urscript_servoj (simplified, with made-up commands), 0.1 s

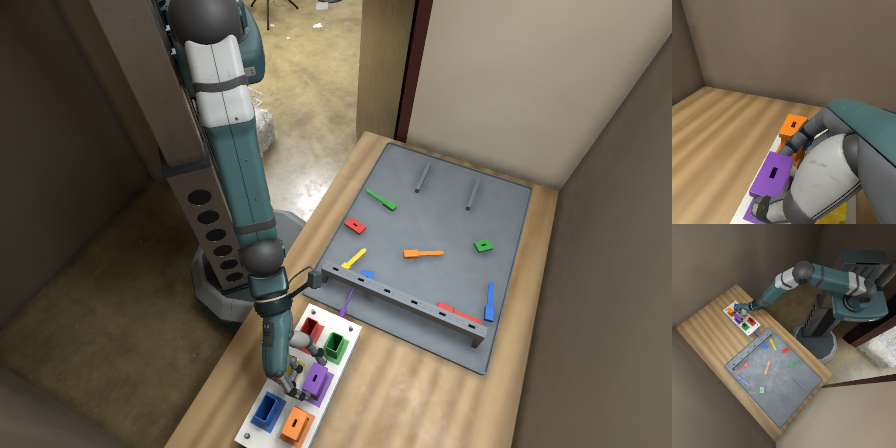R joints 95 69 82 -24 55, 32 -714 106, 45 -46 -76, -72 -70 -1, 30, tips 15 14 124, 15 76 126, 6 43 71. Torso joints 780. Base. Camera 6 -902 828, 20 55 -81, 94 -35 0
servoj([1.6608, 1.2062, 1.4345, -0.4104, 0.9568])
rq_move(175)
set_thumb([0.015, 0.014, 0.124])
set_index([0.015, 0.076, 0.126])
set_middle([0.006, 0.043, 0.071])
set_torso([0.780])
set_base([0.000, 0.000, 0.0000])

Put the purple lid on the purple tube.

servoj([1.6601, 1.2082, 1.4319, -0.4095, 0.9570])
rq_move(183)
set_thumb([0.014, 0.015, 0.124])
set_index([0.015, 0.074, 0.126])
set_middle([0.006, 0.043, 0.070])
set_base([0.000, 0.000, -0.0001])
